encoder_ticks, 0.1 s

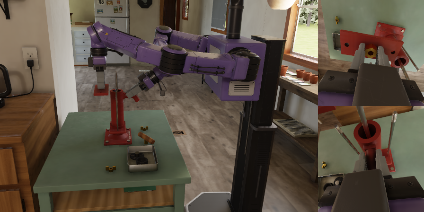R joints 104 21 68 118 -116 -93 136, 521 5 223, 82 7 -57, 8 -100 -1, 24. L joints 96 18 99 55 -45 -128 90, 630 132 303, -1 0 -100, 11 -99 0, 28. Torso joints 731. Base. Camera 453 1287 616, -5 -94 -33, -100 5 2
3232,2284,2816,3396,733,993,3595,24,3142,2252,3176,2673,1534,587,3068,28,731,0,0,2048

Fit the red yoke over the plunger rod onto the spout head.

3233,2285,2816,3400,730,990,3600,0,3233,2194,3149,2622,1648,514,3130,0,731,0,0,2048
